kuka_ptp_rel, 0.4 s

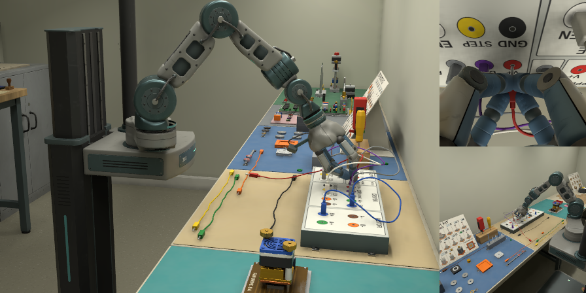R joints 63 -82 32 107 10 9 -31, 647 -40 83, 55 0 -83, 59 71 39, 7, tips 0 -9 156, 9 0 157, 0 17 155, -18 0 155. Torso joints 557. Base. Camera 617 -1551 525, -21 95 -24, 98 22 1

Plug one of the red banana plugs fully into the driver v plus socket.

PTP_REL {A1 -0.14, A2 0.25, A3 1.35, A4 -0.18, A5 -0.05, A6 -1.69, A7 0.22}
GRIP(0.0)
SET_thumb({thumb_x 0.0, thumb_y 4.7, thumb_z -3.4})
SET_index({index_x -6.3, index_y 0.0, index_z -5.4})
SET_middle({middle_x 0.0, middle_y -6.8, middle_z -4.4})
SET_ring({ring_x 7.2, ring_y 0.0, ring_z -5.3})
